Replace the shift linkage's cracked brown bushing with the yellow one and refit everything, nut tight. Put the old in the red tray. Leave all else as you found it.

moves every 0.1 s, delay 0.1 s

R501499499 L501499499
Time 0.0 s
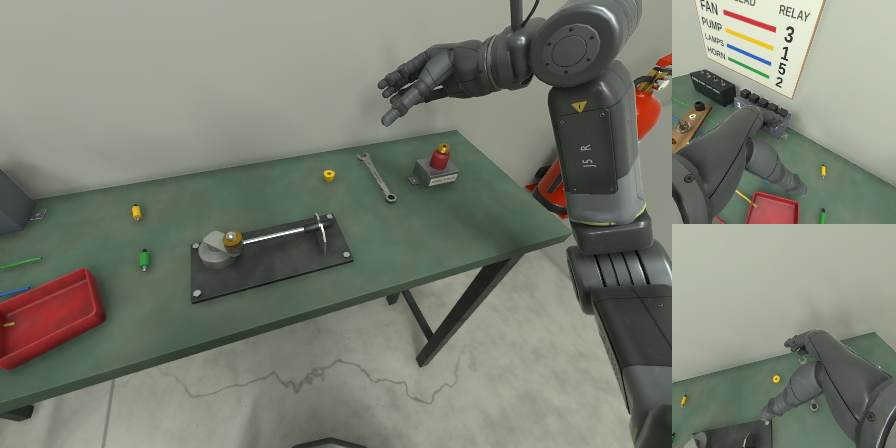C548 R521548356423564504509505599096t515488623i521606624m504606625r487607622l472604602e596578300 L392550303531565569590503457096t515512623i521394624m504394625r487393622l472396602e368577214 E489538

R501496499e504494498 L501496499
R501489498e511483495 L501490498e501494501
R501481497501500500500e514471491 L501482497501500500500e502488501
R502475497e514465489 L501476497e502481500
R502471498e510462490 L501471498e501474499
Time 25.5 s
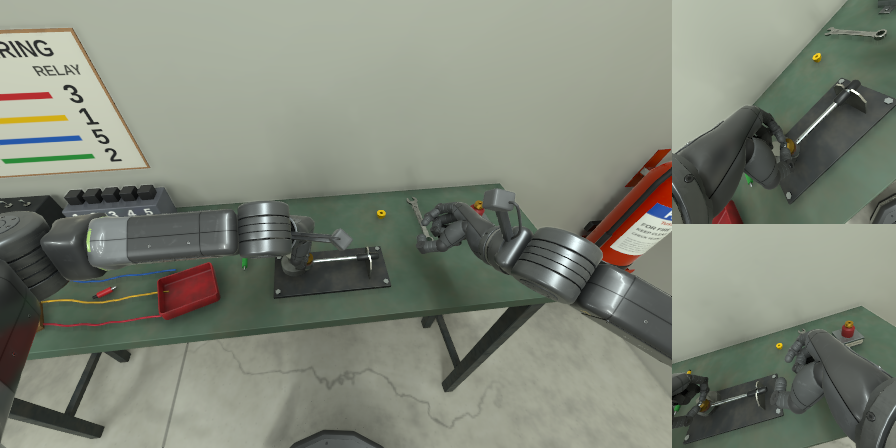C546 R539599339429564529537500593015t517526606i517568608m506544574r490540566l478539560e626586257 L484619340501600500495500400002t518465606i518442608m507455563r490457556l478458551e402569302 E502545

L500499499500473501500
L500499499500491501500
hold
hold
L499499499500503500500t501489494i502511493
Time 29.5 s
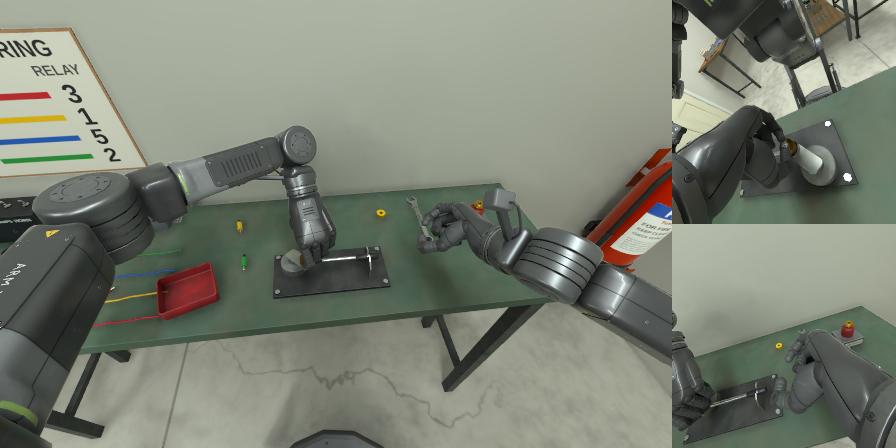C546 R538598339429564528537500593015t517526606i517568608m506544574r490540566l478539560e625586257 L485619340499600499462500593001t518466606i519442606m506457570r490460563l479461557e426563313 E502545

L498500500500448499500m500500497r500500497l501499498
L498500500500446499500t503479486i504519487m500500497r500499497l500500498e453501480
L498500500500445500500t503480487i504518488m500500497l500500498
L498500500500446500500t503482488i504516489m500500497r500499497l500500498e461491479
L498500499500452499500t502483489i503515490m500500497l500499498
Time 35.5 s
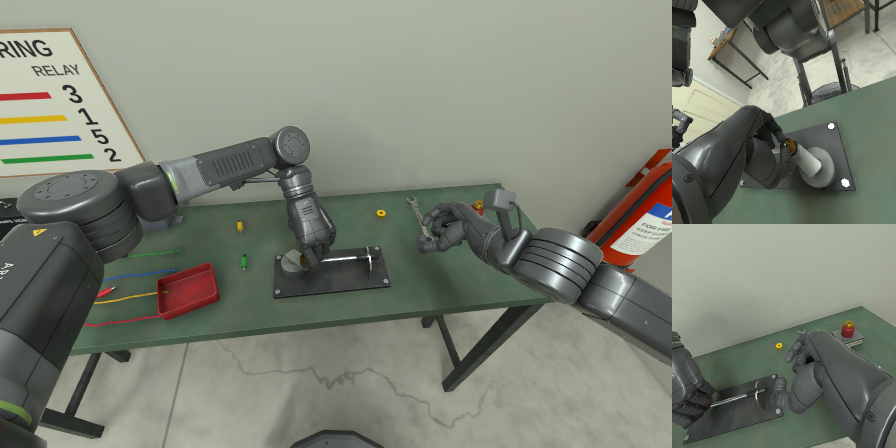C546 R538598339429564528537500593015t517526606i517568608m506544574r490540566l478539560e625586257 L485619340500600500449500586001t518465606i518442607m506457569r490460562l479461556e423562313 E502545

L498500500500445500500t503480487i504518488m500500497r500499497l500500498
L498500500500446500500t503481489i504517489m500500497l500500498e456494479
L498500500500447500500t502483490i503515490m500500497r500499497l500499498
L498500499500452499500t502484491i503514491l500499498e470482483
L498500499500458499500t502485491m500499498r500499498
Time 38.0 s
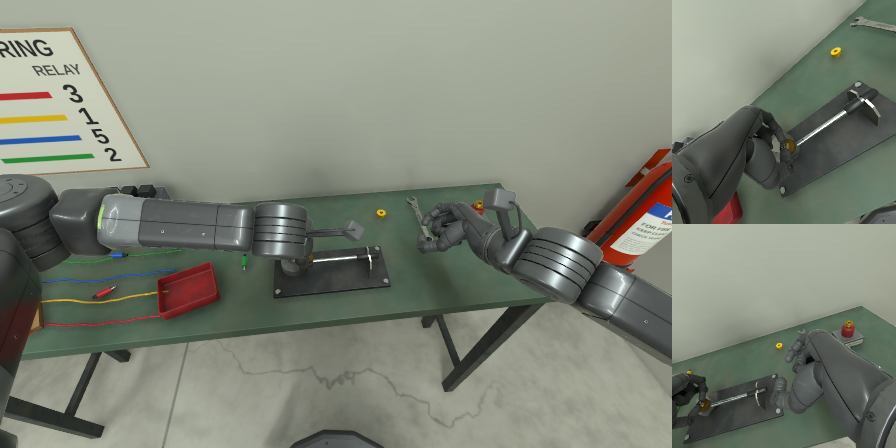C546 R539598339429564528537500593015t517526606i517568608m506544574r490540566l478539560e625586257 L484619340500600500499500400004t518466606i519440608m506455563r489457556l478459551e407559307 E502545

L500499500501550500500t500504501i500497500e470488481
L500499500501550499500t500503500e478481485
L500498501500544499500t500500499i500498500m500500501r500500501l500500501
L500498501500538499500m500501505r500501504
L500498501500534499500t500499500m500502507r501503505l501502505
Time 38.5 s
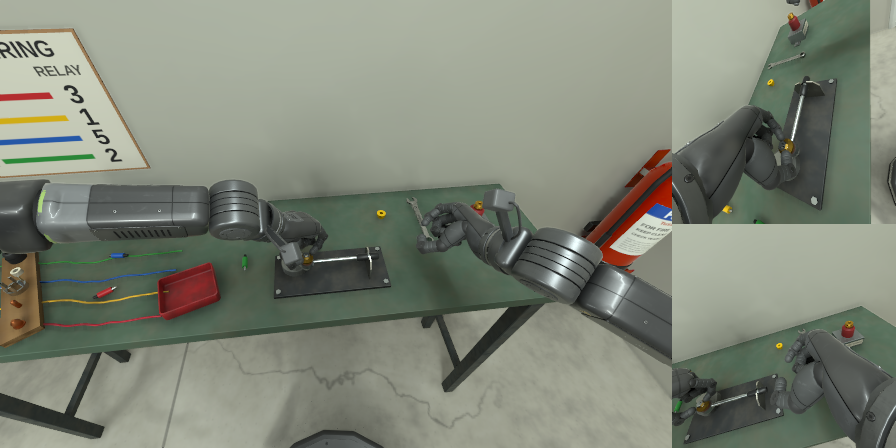C546 R539599339429564529537500593015t517526606i517568608m506544574r490540566l478539560e626586257 L485619341500600499425499433009t518470606i518437608m506455563r490457556l478459551e395552300 E502545

L500499501501533499500m500502508r500502506l501501503
L501499500501533500500m500500506r500501503l501503504e505502504
L501499499500534500500m500500504r500500502l501502503
L501499499500538500500m500500503r500500502l501501503
L501500498500543500500r500500502e520519513
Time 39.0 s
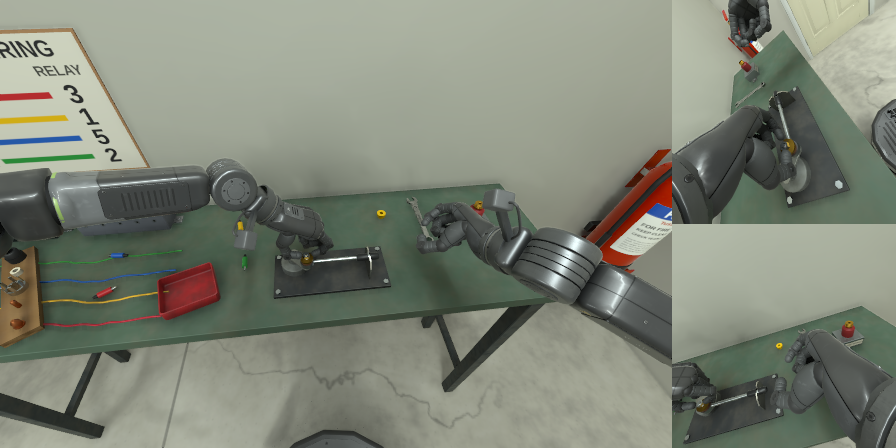C546 R539599339429564529537500593015t517526606i517568608m506544574r490540566l478539560e626586257 L485619341500600500401500487008t518469606i518436608m506457573r490460563l479462557e396552301 E502545

L501499498500548500500r500500502
L501499498500550499500r500500502l500500501e535510519
L501499498500551499500r500500502
L500499497500552500500l500499501
L500499497501552500500e546501517
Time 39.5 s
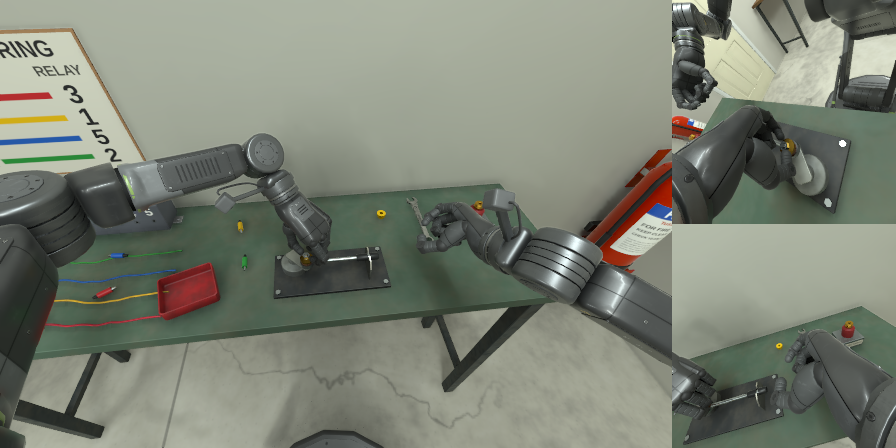C546 R539599339429564529537500593015t517526606i517568608m506544574r490540566l478539560e626586257 L486619340501600499426501567008t518469606i518436608m506457574r490460566l479462559e411559309 E502545

L500499497501552500500
L499499498501539501500
L499499499500520501500
hold
hold
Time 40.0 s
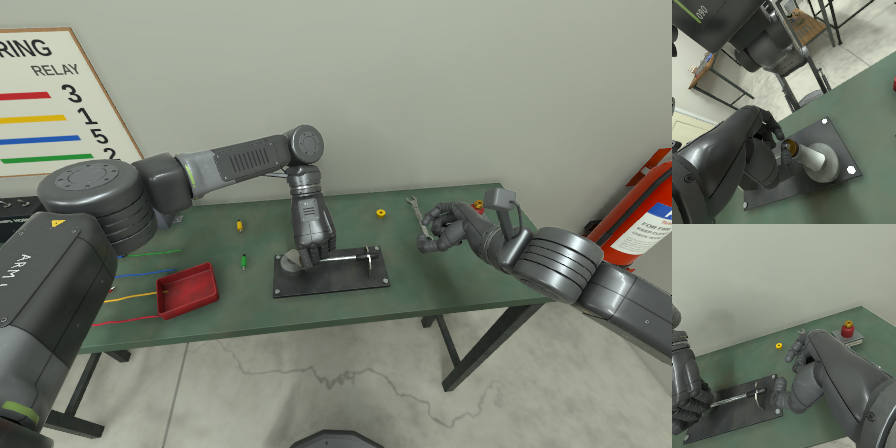C546 R538598339429564529537500593015t517526606i517568608m506544574r490540566l478539560e625586257 L485619340500600499480501598008t518469606i518436608m506457574r490460566l479461559e429560314 E502545

hold
hold
Li500501500
L499499499501499500500t500495500i500505500
hold
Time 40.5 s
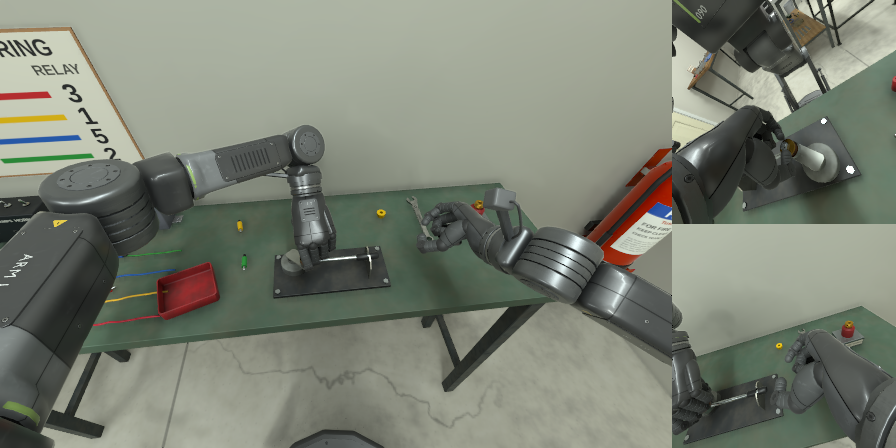C546 R538598339429564529537500593015t517526606i517568608m506544574r490540566l478539560e625586257 L486619340500600499480501598007t518469606i518437608m506457574r490460566l479461559e429560314 E502545

L499499499500498500500t500497500i500505500
L499499499500497500500t501496497i501504497m500500499r500500499l500500499
L499500498500496500500t501488493i502510493m500500497r500500497l500500498
L499499498500495500500t503480488i504517488l501500497e496497499
L499499499500493500500t503479487i504518487m500500497r500500497
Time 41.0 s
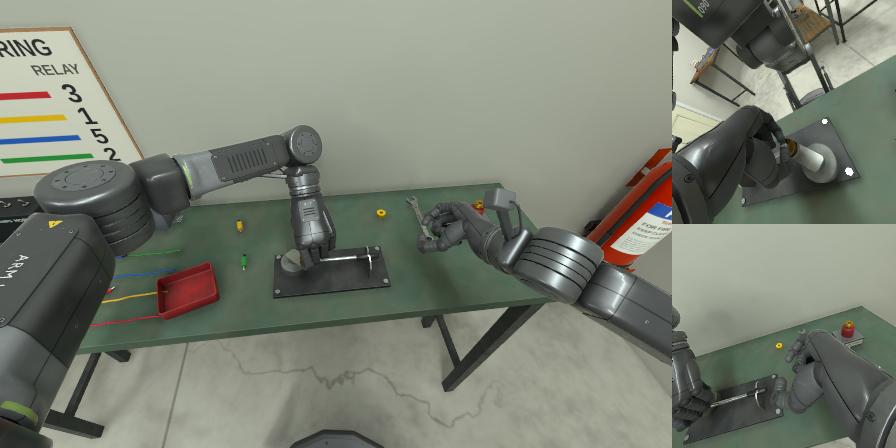C546 R538598339429564528537500593015t517526606i517568608m506544574r490540566l478539560e625586257 L485619340500600500474500597002t517466606i518442607m506457572r490460564l479461558e428560314 E502545

L499499499500488500500t503477486i504520487m500500497r500500497l501499498
L499499499500472500500m500500497r500500497l500500498
L499499499500457500500m500500497r500500497l500500498e460501488
L498499499500448500500t502480487i503518488m500500497r500500497l500500498
L498499499500446500500t502481489i503516489m500500497l500499498e452495480
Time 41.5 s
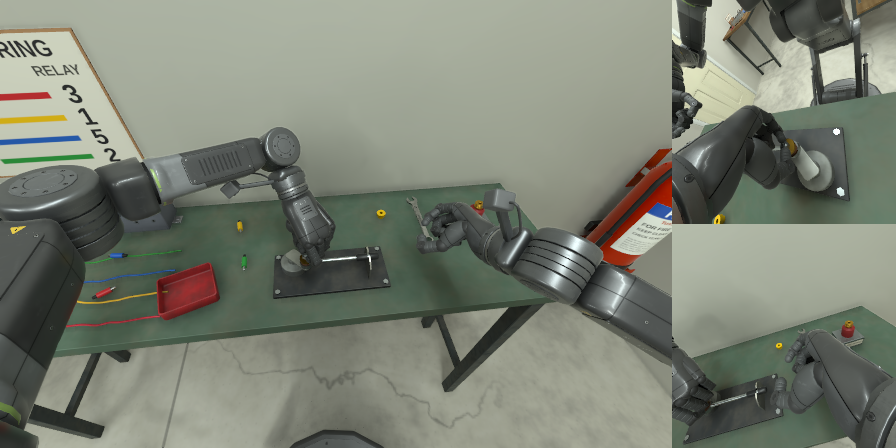C546 R538598339429564528537500593015t517526606i517568608m506544574r490540566l478539560e625586257 L485619340500600500434500575001t518465606i519442608m506457568r490460560l479460555e419560311 E502545

L498499499500446500500t502483490i503515490m500500497r500499497l500499498
L498499499500446499500t501485491i502514491m500500497l500499498e461486479
L498499499500452499500i503513492m500499498e471478483
L498499499500459500500t501486492i502512492r500499499l500499499
L498500498500463500500i501512493m500499499l500499499
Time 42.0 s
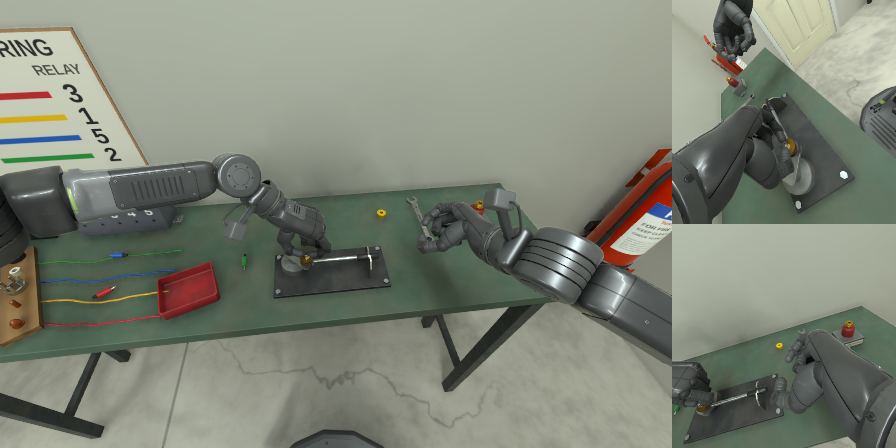C546 R539598339429564528537500593015t517526606i517568608m506544574r490540566l478539560e626586257 L485619341500600499400500494001t517465606i518442608m507456564r490459557l478459552e399554302 E502545

L499500498501466500500t502487493m500499499r499499499
L499500498500468500500e498484497
L499500498500469500500e495504497
L499500497500466500500r500499500e494525497
L499500497500459500500e500532501
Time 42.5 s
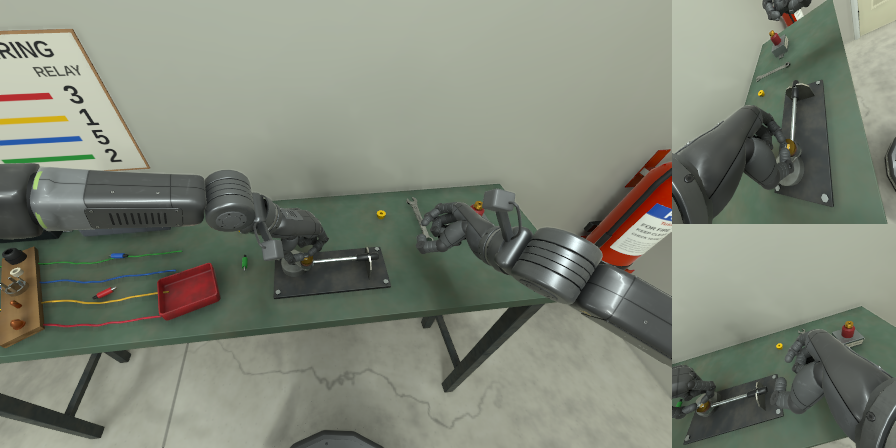C546 R539598339429564528537500593015t517526606i517568608m506544574r490540566l478539560e626586257 L485619341500600500420500440002t517465606i518442608m506455563r490458556l478458551e395546299 E502545

L499500498500453500500
L499500498500450500500i503513492
L499500498500446501500e533512521
L500500498500446501500
L500500498500452501500
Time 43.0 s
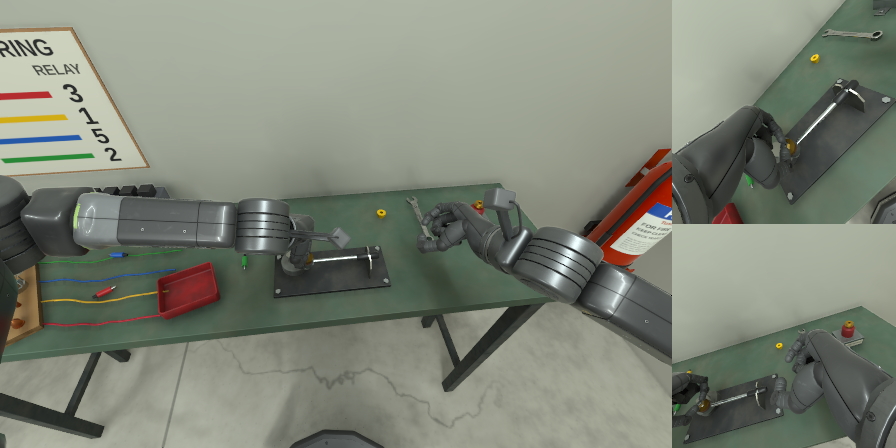C546 R539598339429564529537500593015t517526606i517568608m506544574r490540566l478539560e626586257 L484618340501600500493500400002t517465606i518441608m506455563r490457556l478458551e402557304 E502545

L500500498500471501500
hold
L500500499500498500500
hold
hold
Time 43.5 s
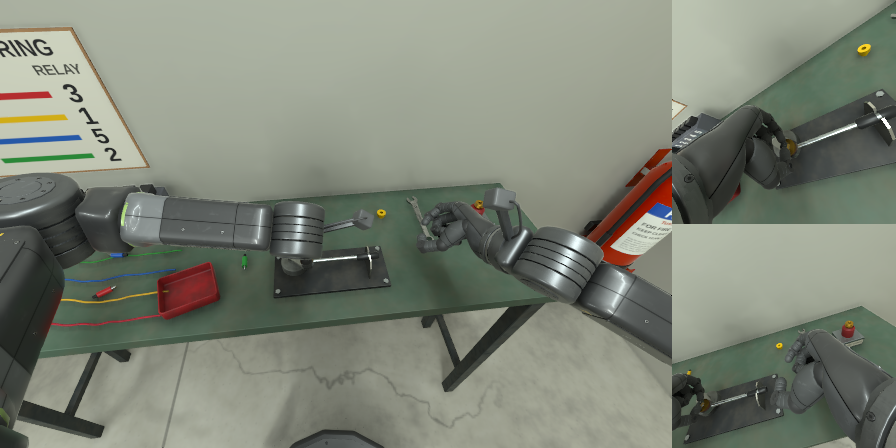C546 R539598339429564529537500593015t517526606i517568608m506544574r490540566l478539560e626586257 L484618340501600500529500404002t517465606i518441608m506455563r490457556l478458551e412561309 E502545

L500500499500503501500t502489494i502511493
L500500499500507500500t501495498i501505497e495495498
L500500500500517500500t500501500i501500500
L500500500500528500500i500499500
L500499501500539500500t500502500i500498500
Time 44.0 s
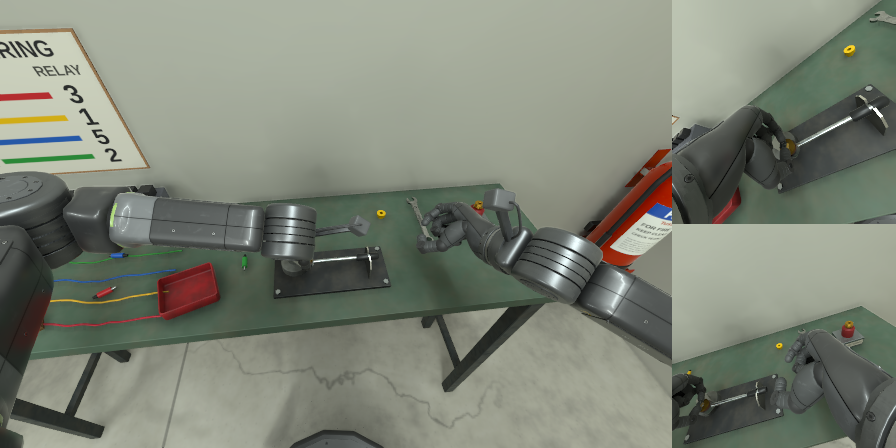C546 R539599339429564529537500593015t517526606i517568608m506544574r490540566l478539560e625586257 L484619340500600500512500401003t517466606i519441608m506455563r490457556l478458551e410559308 E502545

L499499501500547500500t500502500i499497500e466488481
L499499500500551500500t500504501i500497500
L499499500500551499500e476482484
L500498501500544499500t500502500i500498500m500500501r500500501l500500501
L500498501501537499500t500500499m500501505r500501502l501502503
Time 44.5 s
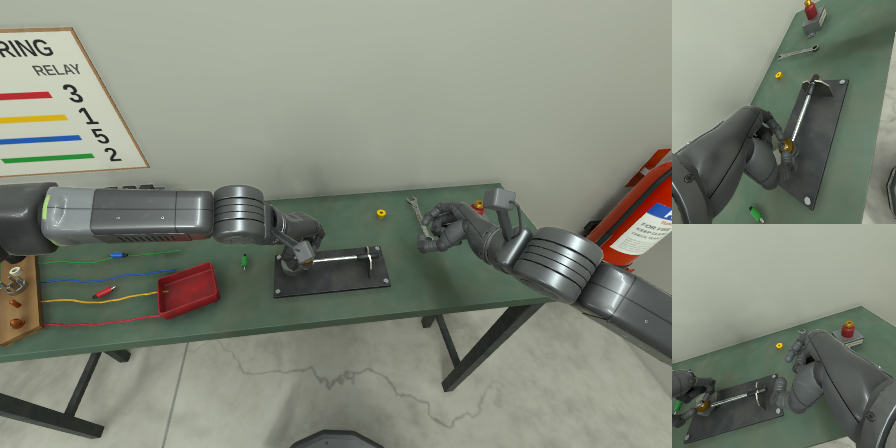C546 R539598339429564529537500593015t517526606i517568608m506544574r490540566l478539560e626586257 L484619340499600499434499425009t517470607i518437608m506455563r490457556l478458551e396554300 E502545

L500499500500534499500m500501506r500502506l501502506
L500499501500533499500m500500506r500501504l500501503
L501498501501533499500i500501499m500500506l501502503e505503504
L501499499501534500500m500500505r500500502l501501503
L500499498500538500500m500501504l501501503
